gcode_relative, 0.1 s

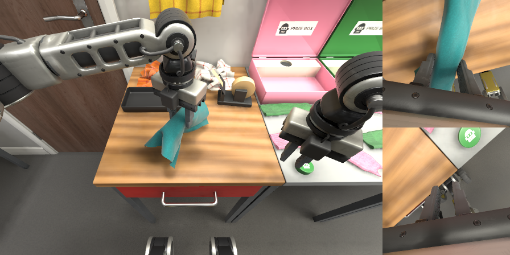R 296 -229 902, 0 0 -100, -50 -86 0, 22. L 405 27 916, 0 0 -100, -52 -85 0, 39. Base. Head 0 52. Camera 115 0 1248, 62 0 -79, 0 -100 0

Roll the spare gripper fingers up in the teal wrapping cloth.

T2 G91 G1 X0.0 Y0.0 Z0.0 A0.0 B0.0 C0.0 S31.9
